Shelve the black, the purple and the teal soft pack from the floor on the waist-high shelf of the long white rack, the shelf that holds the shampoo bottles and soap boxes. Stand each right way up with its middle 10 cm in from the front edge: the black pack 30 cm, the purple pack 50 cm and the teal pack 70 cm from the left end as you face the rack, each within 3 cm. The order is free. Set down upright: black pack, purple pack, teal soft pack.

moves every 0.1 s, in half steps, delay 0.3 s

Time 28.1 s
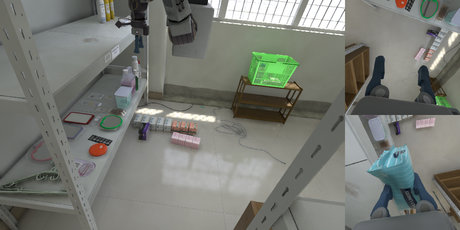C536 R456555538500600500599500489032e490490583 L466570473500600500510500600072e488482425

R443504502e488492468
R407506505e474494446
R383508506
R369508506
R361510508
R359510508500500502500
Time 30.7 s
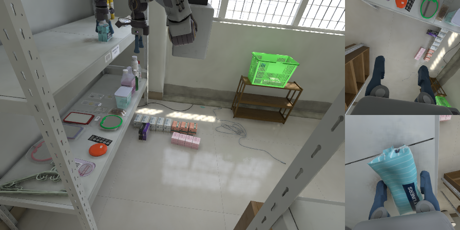C536 R408570540501600500599499489072e466507552 L466570473500600500510500600072e488482425

R500448500
R504420499
R516414497
R550436495
R586466492500500500500
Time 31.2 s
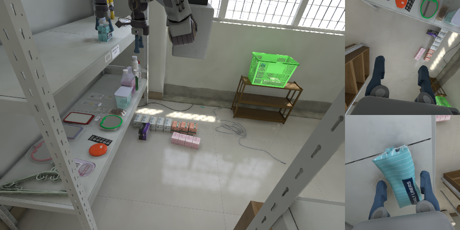C536 R408561540500600500599500489072e468505550 L465570473500600500510500600072e488482425

R614488491
R629496492
R633498493500498502500e565458608
R632498498e569466595
R630500500
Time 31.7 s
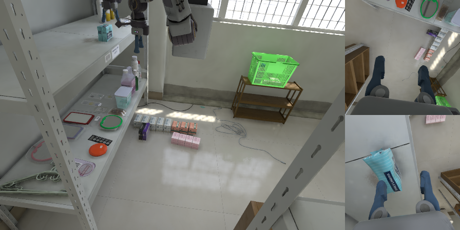C536 R424555539500600500599500489072e477493562 L466570473500600500510500600072e488482425

R624500501
R606500501
R582500501
R551500501
hold
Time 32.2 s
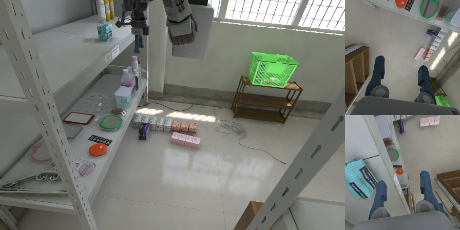C536 R449555538498600500599502490072e490488579 L466570473500600500510500600072e488483425

hold
hold
hold
B502496500
B507485500
